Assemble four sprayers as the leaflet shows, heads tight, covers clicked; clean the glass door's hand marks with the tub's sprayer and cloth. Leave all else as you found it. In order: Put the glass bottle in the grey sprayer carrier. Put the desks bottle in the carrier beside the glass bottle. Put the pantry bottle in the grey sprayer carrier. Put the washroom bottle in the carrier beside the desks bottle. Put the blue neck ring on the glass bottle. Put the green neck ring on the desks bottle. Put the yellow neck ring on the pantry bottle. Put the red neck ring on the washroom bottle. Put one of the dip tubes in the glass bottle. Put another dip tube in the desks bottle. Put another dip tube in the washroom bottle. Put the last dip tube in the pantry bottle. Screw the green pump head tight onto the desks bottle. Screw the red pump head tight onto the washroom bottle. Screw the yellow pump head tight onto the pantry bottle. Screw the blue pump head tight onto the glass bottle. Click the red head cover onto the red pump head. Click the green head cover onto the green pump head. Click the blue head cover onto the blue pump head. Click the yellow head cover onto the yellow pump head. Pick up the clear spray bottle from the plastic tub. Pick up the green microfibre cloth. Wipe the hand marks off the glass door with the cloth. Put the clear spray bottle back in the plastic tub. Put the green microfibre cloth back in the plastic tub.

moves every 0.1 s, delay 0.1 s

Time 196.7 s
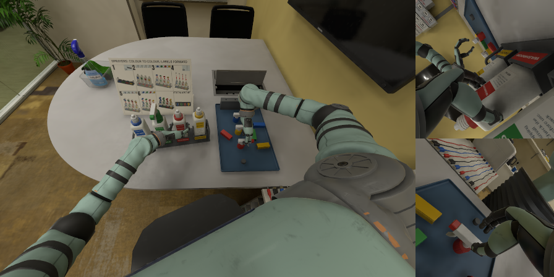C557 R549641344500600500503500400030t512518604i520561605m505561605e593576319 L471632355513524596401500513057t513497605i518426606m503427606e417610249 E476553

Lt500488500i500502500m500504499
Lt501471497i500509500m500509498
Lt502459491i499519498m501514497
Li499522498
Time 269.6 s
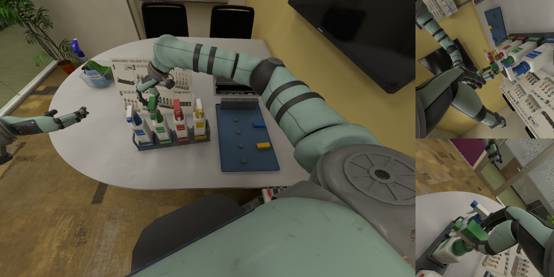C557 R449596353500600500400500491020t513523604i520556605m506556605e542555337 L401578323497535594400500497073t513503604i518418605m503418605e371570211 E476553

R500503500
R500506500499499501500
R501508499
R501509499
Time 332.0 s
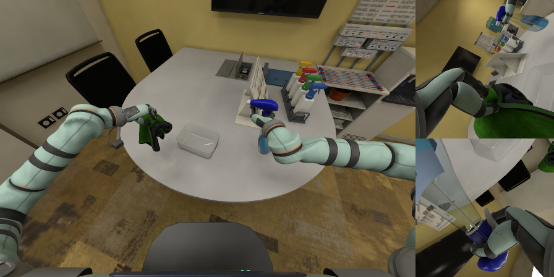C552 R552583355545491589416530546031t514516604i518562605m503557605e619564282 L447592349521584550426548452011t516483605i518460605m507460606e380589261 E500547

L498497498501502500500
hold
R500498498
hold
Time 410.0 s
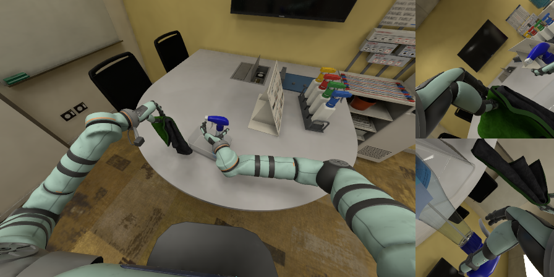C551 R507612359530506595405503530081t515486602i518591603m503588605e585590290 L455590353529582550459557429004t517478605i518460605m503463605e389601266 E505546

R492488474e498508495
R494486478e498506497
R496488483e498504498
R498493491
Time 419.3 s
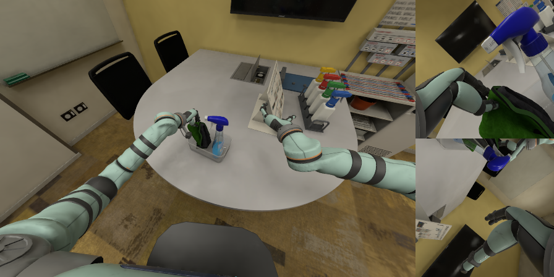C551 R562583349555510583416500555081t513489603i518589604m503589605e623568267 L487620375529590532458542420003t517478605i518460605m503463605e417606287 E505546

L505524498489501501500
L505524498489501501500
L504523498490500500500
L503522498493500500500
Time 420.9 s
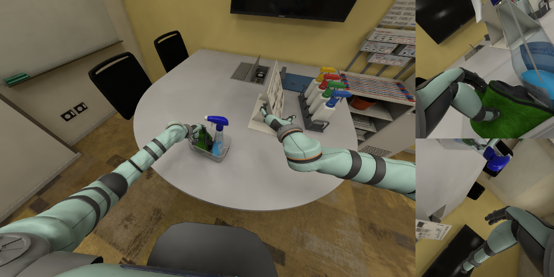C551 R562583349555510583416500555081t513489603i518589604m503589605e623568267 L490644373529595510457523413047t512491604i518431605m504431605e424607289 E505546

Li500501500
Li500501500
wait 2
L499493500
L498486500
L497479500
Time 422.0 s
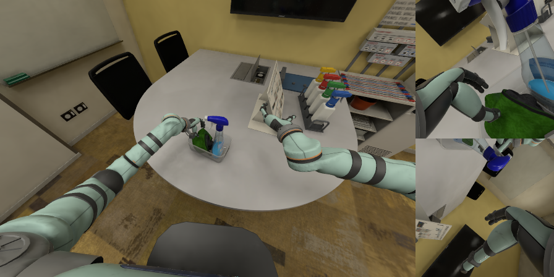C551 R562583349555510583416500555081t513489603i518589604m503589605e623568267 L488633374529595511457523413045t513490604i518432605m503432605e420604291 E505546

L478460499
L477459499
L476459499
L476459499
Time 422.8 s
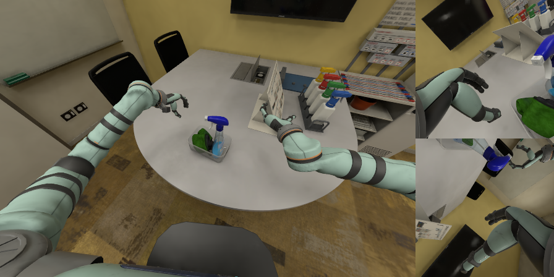C551 R562583349555510583416500555081t513489603i518589604m503589605e623568267 L470600374529595511457523413045t513490604i518432605m503432605e404589295 E505546

L498495499
hold
hold
hold
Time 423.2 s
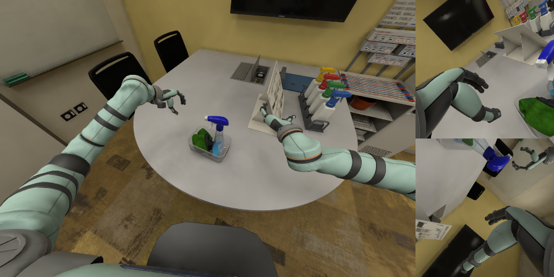C551 R562583349555510583416500555081t513489603i518589604m503589605e623568267 L468597374529595510457523413045t513490604i518432605m503432605e402587296 E505546

hold
hold
hold
hold
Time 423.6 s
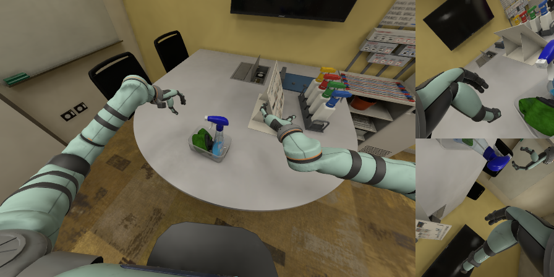C551 R562583349555510583416500555081t513489603i518589604m503589605e623568267 L468597374529595510457523413045t513490604i518432605m503432605e403587296 E505546

hold
hold
hold
hold
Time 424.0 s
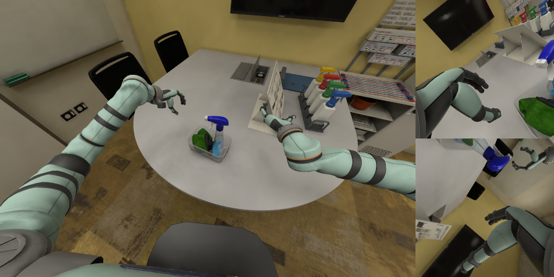C551 R562583349555510583416500555081t513489603i518589604m503589605e623568267 L468597374529595510457523413045t513490604i518432605m503432605e403587296 E505546

done
